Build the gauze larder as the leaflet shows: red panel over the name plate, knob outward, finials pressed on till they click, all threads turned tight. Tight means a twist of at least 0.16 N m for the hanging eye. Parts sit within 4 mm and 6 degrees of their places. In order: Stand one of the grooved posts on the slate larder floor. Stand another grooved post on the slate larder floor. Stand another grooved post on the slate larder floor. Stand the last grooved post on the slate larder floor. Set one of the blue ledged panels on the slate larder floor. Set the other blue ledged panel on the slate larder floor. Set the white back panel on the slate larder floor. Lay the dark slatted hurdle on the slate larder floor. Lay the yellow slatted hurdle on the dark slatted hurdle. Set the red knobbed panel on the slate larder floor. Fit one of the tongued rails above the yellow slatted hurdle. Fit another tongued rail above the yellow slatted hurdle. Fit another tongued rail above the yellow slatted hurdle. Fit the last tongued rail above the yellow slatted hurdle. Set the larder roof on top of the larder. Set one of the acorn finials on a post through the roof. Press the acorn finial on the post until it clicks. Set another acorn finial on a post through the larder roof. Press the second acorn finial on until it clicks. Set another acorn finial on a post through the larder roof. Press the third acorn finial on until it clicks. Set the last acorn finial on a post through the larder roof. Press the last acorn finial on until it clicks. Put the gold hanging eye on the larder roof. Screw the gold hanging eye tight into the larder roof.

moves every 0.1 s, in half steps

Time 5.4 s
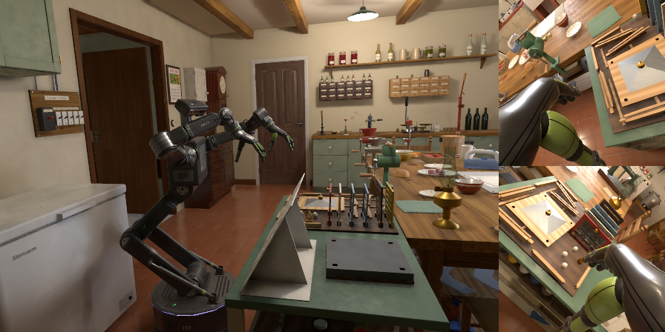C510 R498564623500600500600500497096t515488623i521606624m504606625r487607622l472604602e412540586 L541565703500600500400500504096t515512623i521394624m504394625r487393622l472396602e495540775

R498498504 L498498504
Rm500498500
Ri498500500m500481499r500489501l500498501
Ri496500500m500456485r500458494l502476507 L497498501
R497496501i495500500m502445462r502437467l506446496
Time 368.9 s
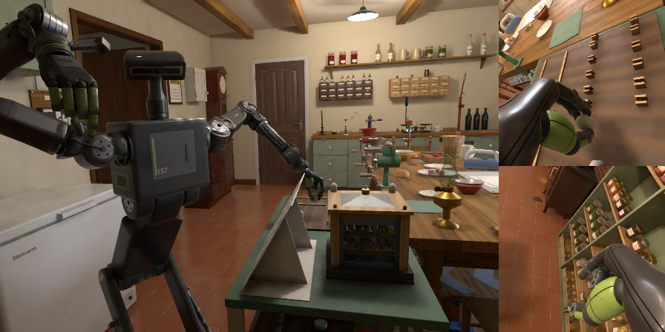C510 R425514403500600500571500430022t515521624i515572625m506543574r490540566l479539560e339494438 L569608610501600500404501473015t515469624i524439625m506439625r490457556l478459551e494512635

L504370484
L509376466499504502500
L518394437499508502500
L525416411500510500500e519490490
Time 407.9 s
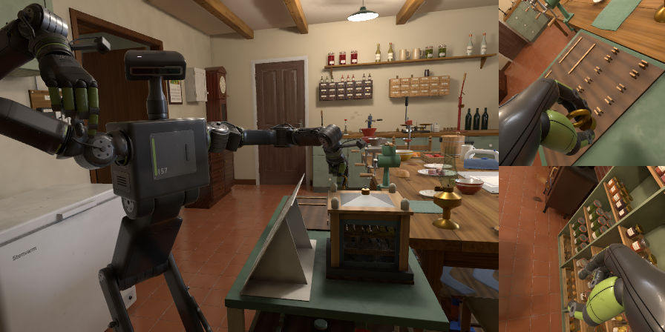C510 R425514403500600500571500430022t515521624i515572625m506543574r490540566l479539560e339494438 L585583561499600500451500413018t515471624i524438626m506439625r490457556l478458551e534539604

L509476475500496500500e519472474
Re500498500 L508474468500496500500e520466467
Re499500502 L509466457500494500500e522458458
Re498498504 L509458448500492500500e524452447
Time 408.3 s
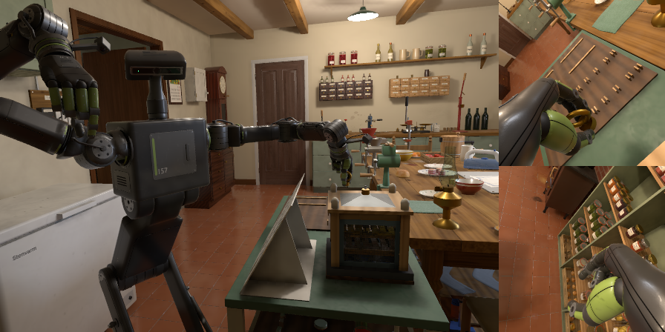C510 R425514403500600500571500430022t515521624i515572625m506543574r490540566l479539560e339494438 L587578555499600500454500411018t515471624i524438626m506439625r490457556l478458551e538531597

L509454444500492500500e520446441
L508446430500490500500e520436424
L504432412499486497500e516426406
L500424398499486497500e508420391
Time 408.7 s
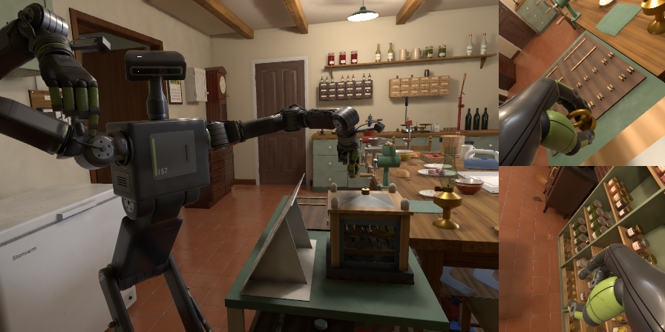C510 R425514403500600500571500430022t515521624i515572625m506543574r490540566l479539560e339494438 L589566538499600500462500407018t515471624i524438626m506439625r490457556l478458551e543518581

L496426396500486500500e497426383
L495428393500486500500e486434373
L494440395500486500500e477450368
L496484410498488499500e482482384
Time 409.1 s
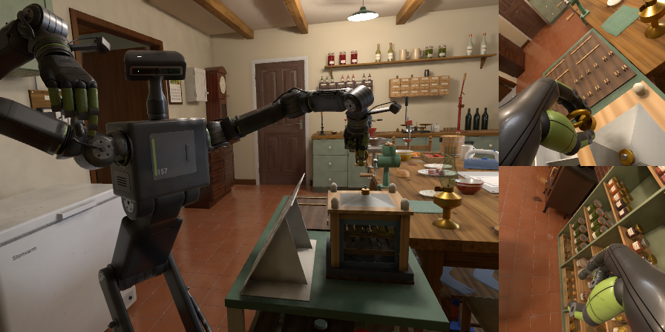C510 R425514402500600500571500430022t515521624i515572625m506543574r490540566l479539560e339494438 L589552515499600501472500404018t515471624i524438626m506439625r490457556l478458551e540504554

L495536432498490499500
L499562463
L501556489
L501532503
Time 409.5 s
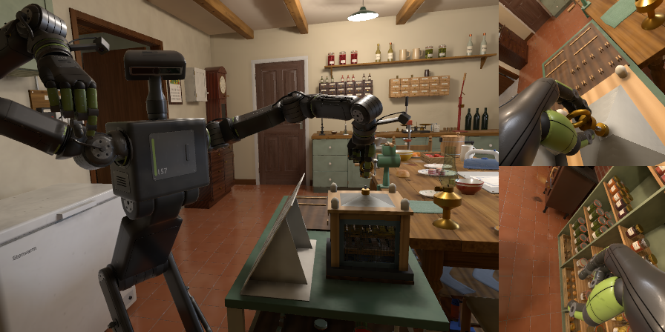C510 R425514402500600500571500430022t515521624i515572625m506543574r490540566l479539560e339494438 L588560505499600500477500403018t515471624i524438626m506439625r490457556l478458551e539509543

L497510505
hold
hold
L499498502500498500500
